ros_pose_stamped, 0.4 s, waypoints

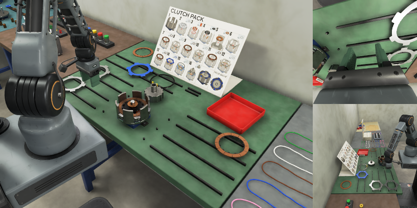R 332 272 85, 0 -1 -100, -13 99 -1, 52. Base. Camera -63 -631 703, 50 60 -62, 76 -64 -1
pose: {position: {x: 0.3319, y: 0.2720, z: 0.0846}, orientation: {x: -0.065, y: 0.998, z: -0.003, w: 0.001}}
gripper: {position: 0.0523}
base: {forward: 0.0000, left: 0.0000, turn_left: 0.000}

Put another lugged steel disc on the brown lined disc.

pose: {position: {x: 0.3100, y: 0.3727, z: 0.0627}, orientation: {x: -0.065, y: 0.998, z: 0.000, w: 0.001}}
